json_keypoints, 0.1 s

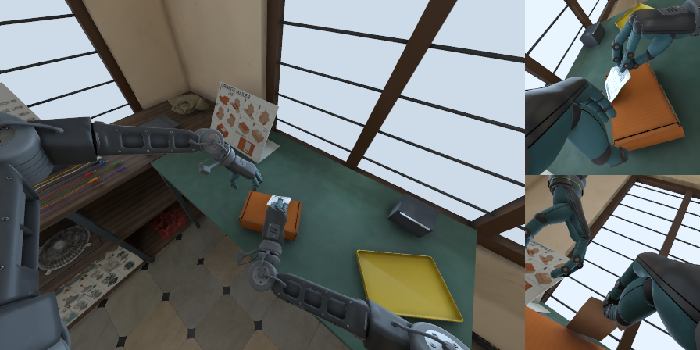R 529 133 145, 86 18 -48, 47 9 88, 0, tips 15 40 124, 21 49 125, 4 52 124, -12 48 121. L 542 268 152, -3 6 -100, -42 90 7, 50, tips 15 -15 125, 21 -79 125, 4 -80 125, -12 -80 122. Base. Camera 229 35 677, 58 29 -76, 45 -89 0
{"right": {"points": [425.4, 111.7, 202.3, 524.1, 131.8, 136.3, 533.4, 133.6, 153.9], "thumb": [14.8, 39.6, 123.8], "index": [21.2, 49.2, 125.2], "middle": [4.2, 52.4, 124.2], "ring": [-11.7, 47.6, 121.3]}, "left": {"points": [545.1, 260.7, 271.7, 527.3, 299.7, 154.3, 556.9, 236.8, 149.6], "thumb": [15.0, -14.7, 124.6], "index": [20.9, -79.2, 125.2], "middle": [3.8, -79.6, 125.0], "ring": [-12.3, -80.3, 121.5]}, "base": [0.0, 0.0, 0.000]}

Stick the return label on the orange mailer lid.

{"right": {"points": [412.8, 108.5, 180.1, 511.5, 128.5, 114.1, 520.9, 130.3, 131.7], "thumb": [16.5, 52.3, 119.7], "index": [20.7, 44.7, 123.5], "middle": [4.4, 47.1, 121.5], "ring": [-11.7, 47.4, 121.3]}, "left": {"points": [547.7, 230.8, 258.7, 529.5, 270.0, 141.4, 559.7, 206.7, 136.6], "thumb": [15.2, -14.4, 124.6], "index": [20.9, -79.7, 125.3], "middle": [3.8, -79.6, 125.1], "ring": [-12.3, -80.1, 121.5]}, "base": [0.1, 0.0, 0.000]}
